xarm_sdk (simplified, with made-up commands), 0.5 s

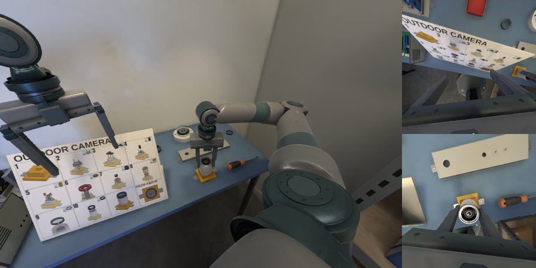R 396 -366 78, 0 0 -100, -65 -76 0, 57. L 522 -19 289, 0 0 -100, 0 -100 0, 128. Base. Camera 117 -63 558, 57 -56 -60, -70 -72 0
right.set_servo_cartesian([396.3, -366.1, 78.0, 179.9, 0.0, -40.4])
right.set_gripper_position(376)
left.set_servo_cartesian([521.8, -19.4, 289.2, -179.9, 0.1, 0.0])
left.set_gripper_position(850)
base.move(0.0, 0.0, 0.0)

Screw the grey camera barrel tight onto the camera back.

right.set_servo_cartesian([396.3, -366.0, 77.8, 179.9, 0.0, -40.9])
right.set_gripper_position(469)
left.set_servo_cartesian([521.8, -19.6, 289.2, -179.9, 0.1, 0.0])
base.move(0.2, -0.2, 0.0)
